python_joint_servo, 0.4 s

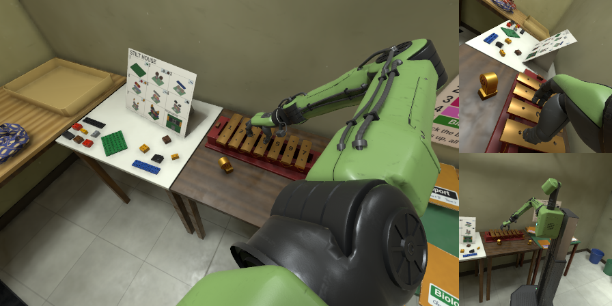R joints -51 95 88 5 88, 402 -525 142, 4 -3 -100, 99 12 4, 54, tips 15 13 124, 24 81 125, 7 83 125, -10 40 66. Torso joints 752. Base. Head -46 53. Camera 102 -54 759, 42 -43 -80, -72 -70 0
arm.servo_j([-0.885, 1.656, 1.539, 0.082, 1.544])
arm.gripper.move(0.054)
arm.move_thumb(0.015, 0.013, 0.124)
arm.move_index(0.024, 0.081, 0.125)
arm.move_middle(0.007, 0.083, 0.125)
arm.move_ring(-0.010, 0.040, 0.066)
torso.move(0.752)
base.move(0.000, 0.000, 0.000)
head.move(-0.801, 0.921)

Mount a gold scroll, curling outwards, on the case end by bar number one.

arm.servo_j([-0.866, 1.746, 1.741, -0.111, 1.934])
arm.gripper.move(0.052)
arm.move_index(0.024, 0.080, 0.126)
arm.move_middle(0.007, 0.080, 0.125)
arm.move_ring(-0.010, 0.041, 0.065)
